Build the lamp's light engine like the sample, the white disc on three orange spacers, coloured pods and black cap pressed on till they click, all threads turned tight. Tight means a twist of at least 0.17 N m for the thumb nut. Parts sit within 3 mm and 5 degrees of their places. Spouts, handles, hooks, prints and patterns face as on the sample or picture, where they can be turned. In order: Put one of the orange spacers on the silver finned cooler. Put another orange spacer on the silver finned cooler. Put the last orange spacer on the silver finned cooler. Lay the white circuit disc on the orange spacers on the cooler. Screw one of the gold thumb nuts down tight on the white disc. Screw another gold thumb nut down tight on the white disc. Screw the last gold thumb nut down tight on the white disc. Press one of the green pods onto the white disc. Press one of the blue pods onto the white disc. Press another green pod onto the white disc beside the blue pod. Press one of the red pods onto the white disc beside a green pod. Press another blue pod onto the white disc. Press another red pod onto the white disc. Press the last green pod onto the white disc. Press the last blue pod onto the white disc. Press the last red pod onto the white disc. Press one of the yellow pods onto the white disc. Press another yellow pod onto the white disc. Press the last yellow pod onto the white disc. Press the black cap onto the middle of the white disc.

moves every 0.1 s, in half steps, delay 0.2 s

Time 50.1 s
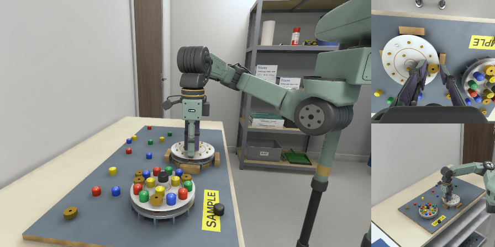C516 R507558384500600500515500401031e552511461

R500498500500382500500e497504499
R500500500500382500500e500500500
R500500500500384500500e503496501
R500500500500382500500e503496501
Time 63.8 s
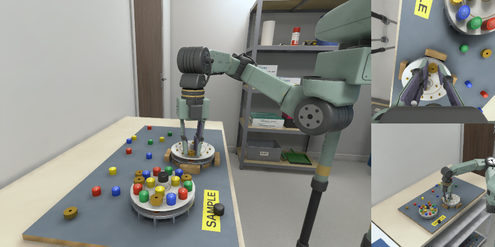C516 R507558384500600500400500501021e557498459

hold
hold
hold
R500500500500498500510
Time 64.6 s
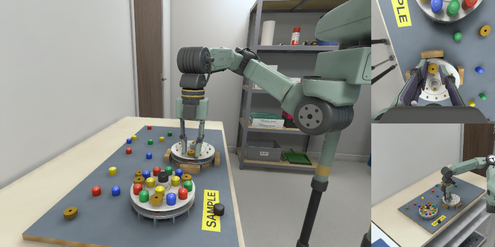C516 R507558384500600500402500522031e558495458

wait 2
R500500500500468500500e493520505
R502500499500432500500
R500502500500406500500
R500500500500392500500
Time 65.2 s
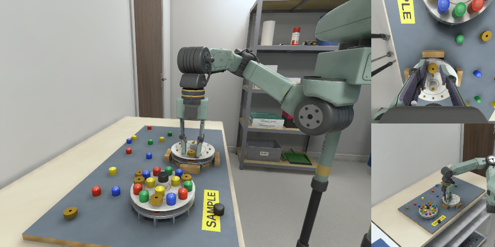C516 R507558384500600500400500499031e557499459

R500500500500386500500e479552507
R500500500500384500500
R500502500500386500500
R500500500500388500500e494514501
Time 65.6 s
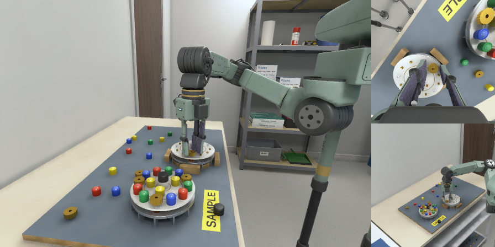C516 R507558384500600500434500425031e553509461

R502500499500386500500e495508498
R500500500501386502500e500500500
R500500500500382500500e500500500
R500500500500384500500e502492499
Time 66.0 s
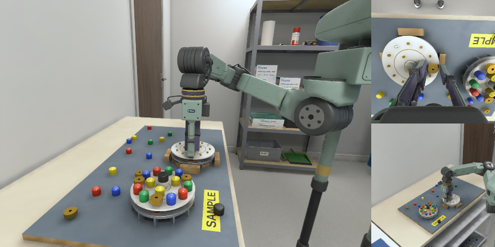C516 R507558384500600500511500401031e552512461

R500500500500386500500e499498498
R500500500500386500500e498506501
R500500500500384500500e500500500
R500500500500386500500
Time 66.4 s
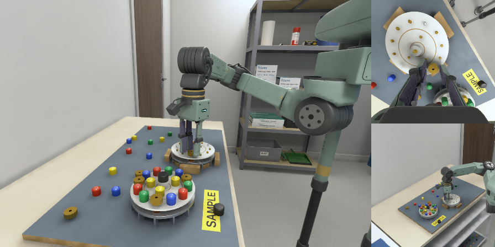C516 R507558384500600500583500444031e551512461

R500500500500386500500e503496501
R500502500500384500500e499500498
R500500500500386500500e504490500
R500500500500386500500
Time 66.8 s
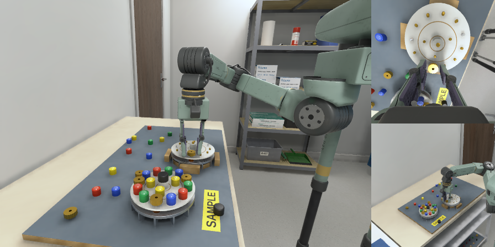C516 R507558384500600500597500525031e551512461

R500500500500386500500e502494499
R500500500500384500500e500500500
R500500500500386500500e500500500
R500500500500386500500e500502500
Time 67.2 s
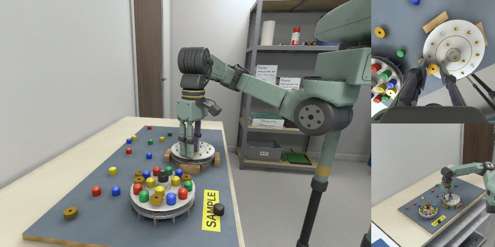C516 R507558384500600500554500584031e551512461

R500500500500382500500e502494499
R500500500500384500500e502494499
R500500500500398500500
R500500500500420500500
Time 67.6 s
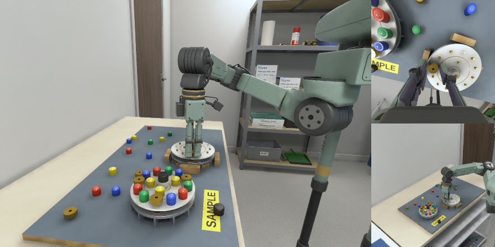C516 R507558384500600500462500592031e552511461

R500500500500452500500
R500500500
hold
hold
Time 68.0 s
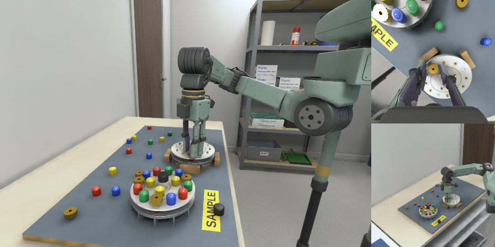C516 R507558384500600500430500571031e550515461

R500500500500500500469
hold
hold
hold
hold
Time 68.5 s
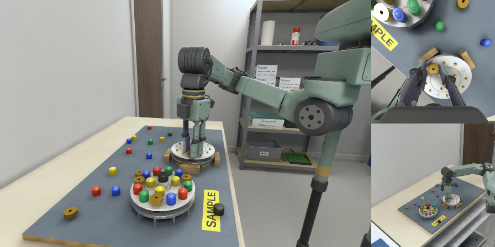C516 R507558384500600500430500571023e550515461

hold
hold
hold
R502500499500532500500
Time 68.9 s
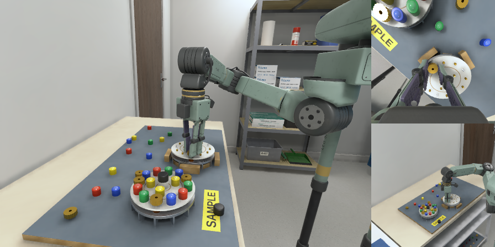C516 R507558384500600500430500571022e550515461

R502500499500566500500
R502500499500590500500
R502500499500602500500e516454497
R502500499500608500500
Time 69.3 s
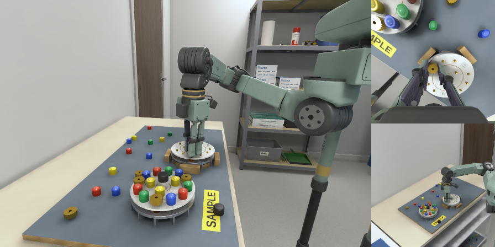C516 R507558384500600500455500589022e552511461

R502500499500610500500
R501500497500608500500
R501500497500610500500e505486498
R501500497500608500500e500500500
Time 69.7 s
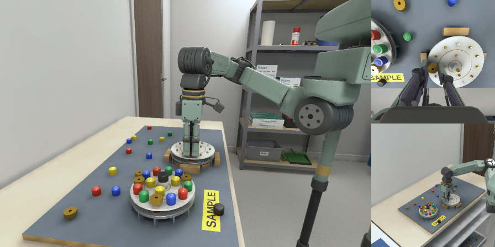C516 R507558384500600500533500594021e556500460

R501500497500608500500e498504501
R501500497500610500500e500498500
R501500497498608501500e500502500
R501500497498608501500e500502500
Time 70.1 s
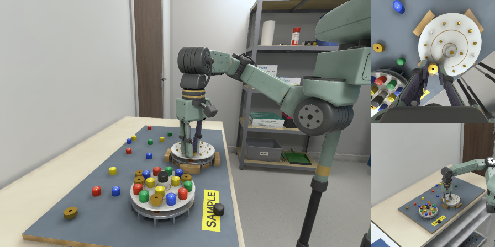C516 R507558384500600501591500542021e555500460

R501500497500608500500e496508502
R499500498500608500500e500498500
R499500498500608500500e497502499
R499500498500608500500e499498498
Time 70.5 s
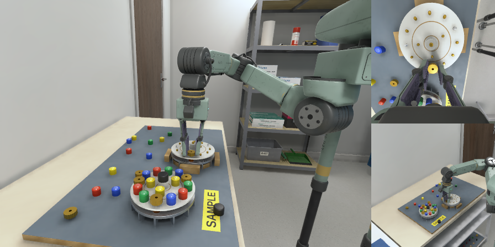C516 R507558384500600500593500463021e555501460

R499500498500608500500e498504501
R499500498500608500500e500500500
R499500498500608500500e500500500
R499500498500608500500e502496499
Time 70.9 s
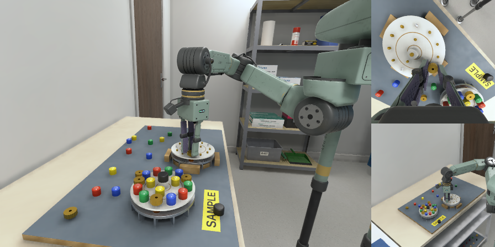C516 R507558384501600500537500407021e555501460

R499500498500608500500e498504501
R500502500500608500500e500500500
R500502500500608500500e498504501
R500502500500610500500e499500498
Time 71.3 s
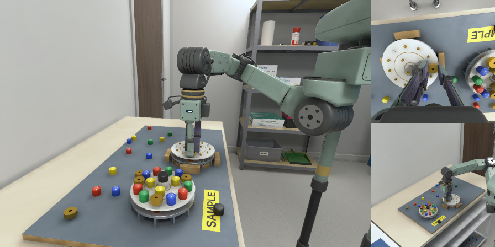C516 R507558384500600500459500409022e556501460

R500500500500608500500e497504499
R501500497500598500500
R501500497500580500500e507480495
R501500497500548500500
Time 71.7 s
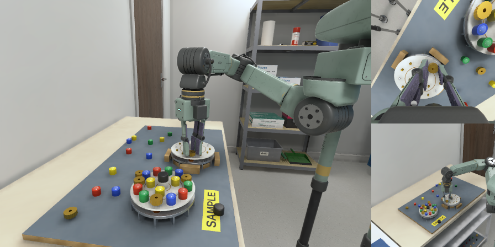C516 R507558384500600500407500464022e556500460

hold
R499500498498506501500
hold
R501500497500502500510
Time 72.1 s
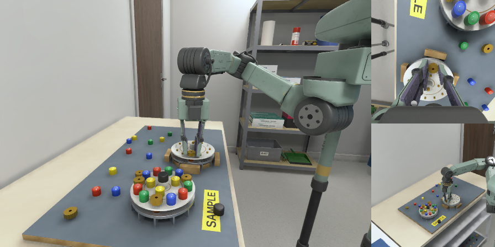C516 R507558384500600500400500491022e556498459

R501500497500502500500
hold
hold
hold
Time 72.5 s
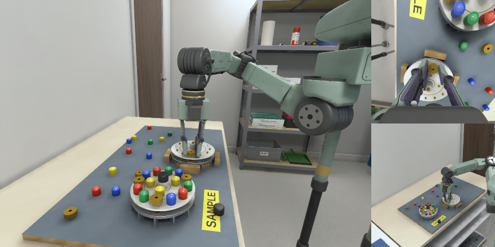C516 R507558383500600500400500492030e556498459

hold
R497484499500494500500
R492468497500484500500
R479462492500456500500
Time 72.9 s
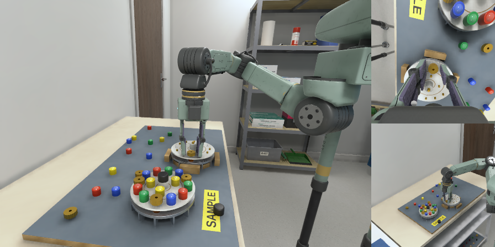C516 R507557383500600500400500491032e556498459

R464464488500428500500
R456476484500408500500
R453492483500402500500
R450502481500396500500e445544474
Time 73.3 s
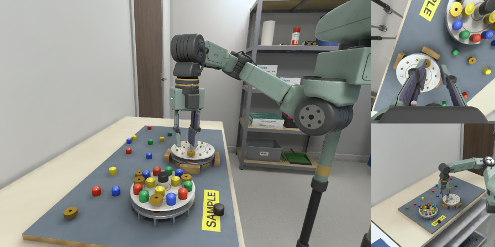C516 R500550381500600500415500447032e550500456

R451508482500396500500e448544472
R453512482500396500500e464514472
R453514482501398502500e470502472
R451518482501396502500
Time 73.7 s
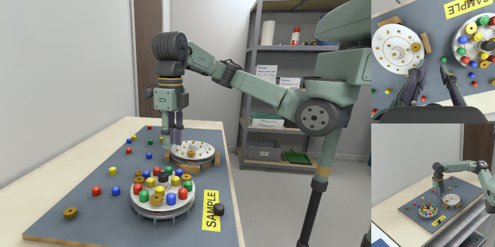C516 R490551377501600500476500403032e540508450

R450522481501394502500e468516473
R450526481498394501500e472506471
R453524483498400501500
R457528486499408503500
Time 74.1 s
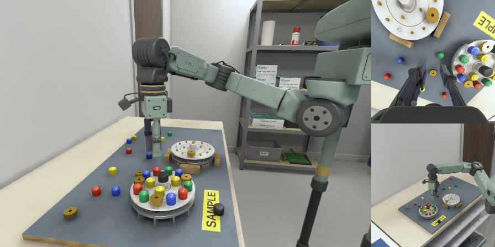C516 R479556373501600500550500414032e533510444

R464530488501424502500
R479524492501450502500
R489522494500474500500
R496516500500490500500
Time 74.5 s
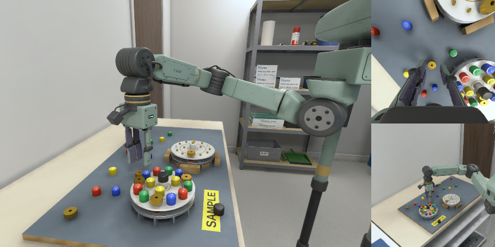C516 R472561370501600500588500453032e528515439

R500512500
hold
R500502500
hold
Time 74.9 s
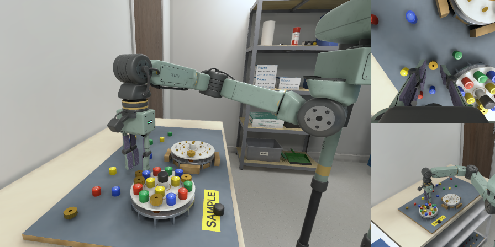C516 R471564370501600500590500457032e528516439

hold
R499510498
R499520498
R499522498
R500516500499500503500
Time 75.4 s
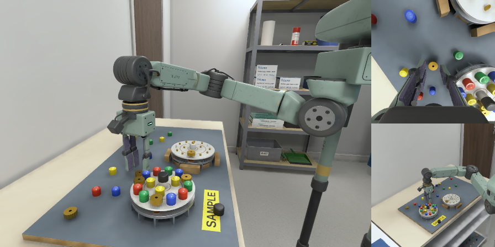C516 R471566370501600500590500457032e527517439

hold
hold
hold
R500500500500500500467
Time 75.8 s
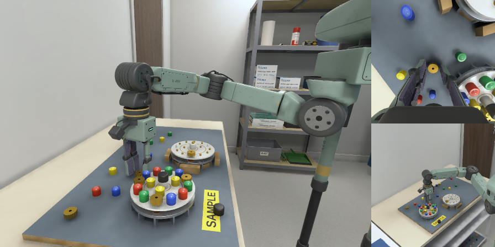C516 R471568370500600500590500457032e528518440

hold
hold
hold
hold
hold
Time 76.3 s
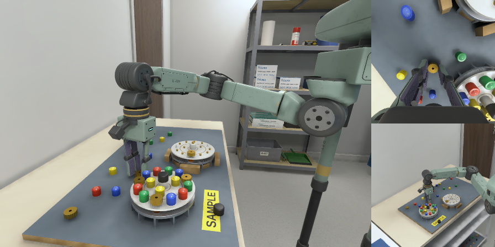C516 R471568370500600500590500457023e528518440

hold
hold
hold
hold
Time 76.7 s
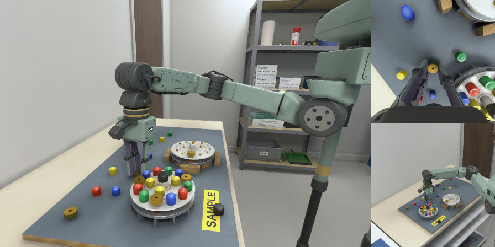C516 R471568370500600500590500457022e528518440

R505496507500486500500
R511490515500466500500
R519484524500440500500
R527478532501418497500
R530474537501406497500e529486531
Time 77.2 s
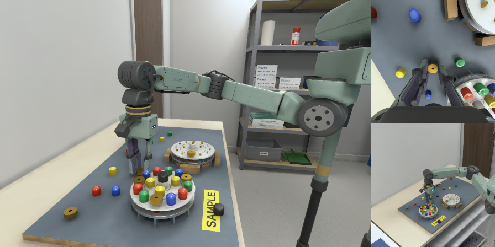C516 R473566373499600500598501480022e530518443

R531474536500402500500e534476533
R532476538500402500500e534484533
R532476538500402500500e537474530
R530476537501404497500e536478528
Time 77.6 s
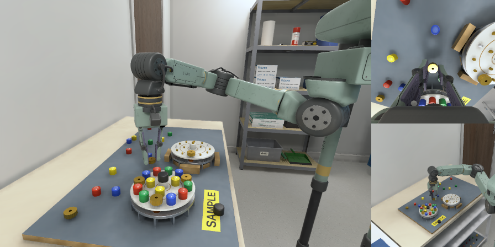C516 R480561381499600500587501550022e537515450

R531476536502402499500e538476527
R531478536500402500500e541480528
R532478538500402500500e535494526
R532478538499402498500e543486527
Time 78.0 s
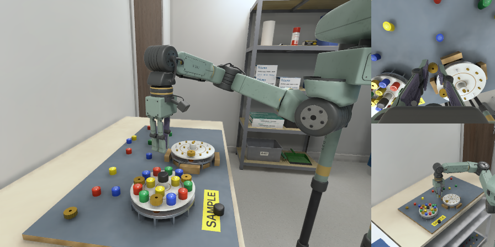C516 R487556389499600500532500595022e546510456

R530482537501406497500e539488524
R527486532502414499500e529504520
R522492525500430500500
R512502517500456500500
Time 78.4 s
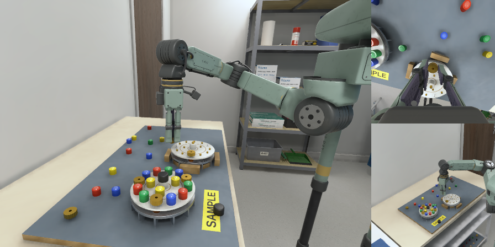C516 R493552396500600500471500596022e552509461

R507510510502476499500
R503512503
R500510500500498500500
R500506500
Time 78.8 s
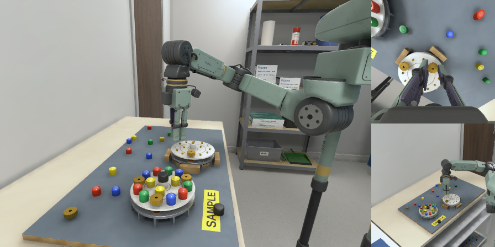C516 R495553399500600500445500583022e555512464

hold
hold
hold
R498502501500486500500
R498502501500472500500
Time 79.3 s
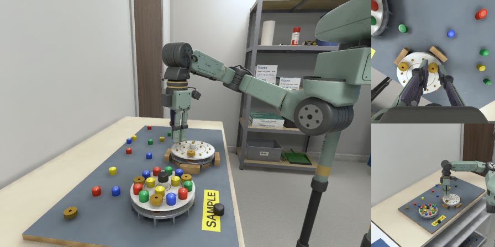C516 R495554399500600500445500583022e555513464

R500506500500478500500
R502510499
R500512500
R500510500
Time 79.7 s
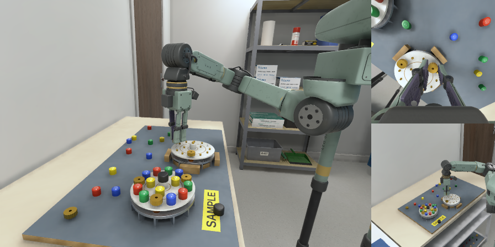C516 R495555399500600500434500575022e555515464

R500508500
R500508500
hold
hold
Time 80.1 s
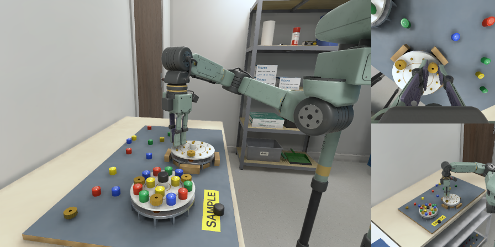C516 R495557399500600500434500575022e555516464

R500494500
R500486500
R500482500
R500482500
R499488498
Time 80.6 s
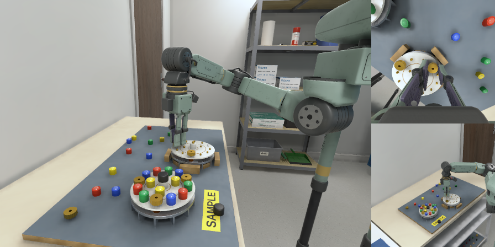C516 R495557399500600500434500575022e555516464

R500496500
hold
hold
hold
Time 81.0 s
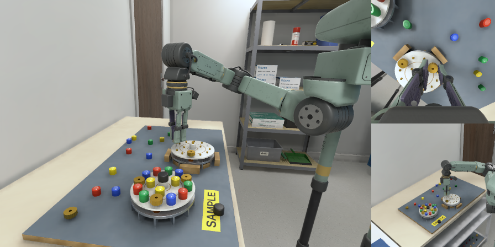C516 R495554399500600500434500575022e555514464

R499508498
R497516499
R497518499
R498512501
R500510500
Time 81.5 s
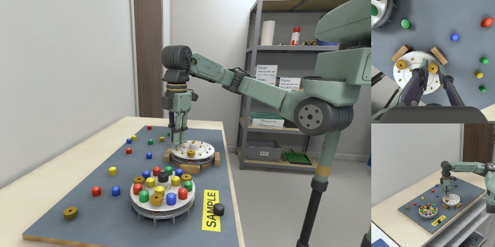C516 R495557399500600500434500575022e554516464

R500508500
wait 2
R500500500
R500494500
R500488500
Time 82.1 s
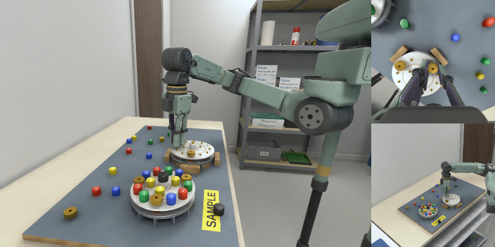C516 R495557399500600500434500575022e555516464

R500482500
hold
R497490499
hold
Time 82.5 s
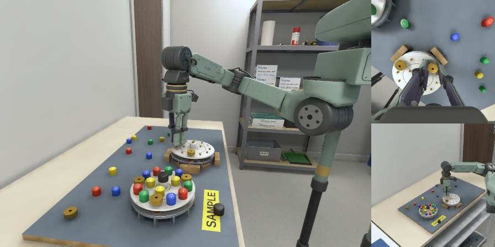C516 R495556399500600500434500575022e555515464

hold
hold
R499506498500498500500
R499512498
R499514498
